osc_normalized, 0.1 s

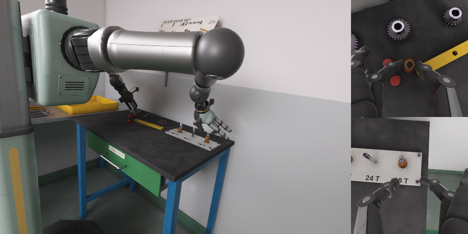R 546 -377 887, 61 5 -79, 14 -99 4, 38, tips 0 -29 145, 23 100 132, 0 27 146, -23 102 129. L 567 183 857, 57 -19 -80, -39 -92 -6, 15, tips 0 17 145, 23 -77 145, 0 -16 146, -23 -79 145. Base. Camera -204 -759 1153, 76 59 -25, 63 -77 11

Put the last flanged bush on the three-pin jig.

[0.000, 0.000, 0.000, 0.000, 0.000, 0.000, 0.38, 0.000, 0.000, 0.000, 0.000, 0.000, 0.000, 0.000, 0.000, 0.000, 0.000, 0.000, 0.000, -0.005, -0.082, 0.002, 0.002, 0.000, -0.023, 1.00, 0.000, 0.000, 0.000, 0.000, 0.000, 0.000, 0.000, 0.000, 0.000, 0.000, 0.000, 0.000, 0.000, 0.000, 0.000]
